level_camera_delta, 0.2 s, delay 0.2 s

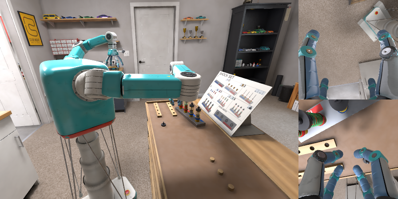R 152 339 774, 1 100 -1, -80 0 -60, 32, tips 0 -23 123, 23 0 123, 0 23 123, -23 0 123. L -292 148 1152, -1 100 -1, 61 0 -79, 126, tips 0 73 123, 73 0 123, 0 -73 123, -73 0 123. Base. Camera 1327, -1 37 93, 100 4 0

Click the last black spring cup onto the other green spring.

R435543451500468501501t500500499i500500500m500500500r500500500 L500500500 B500500500
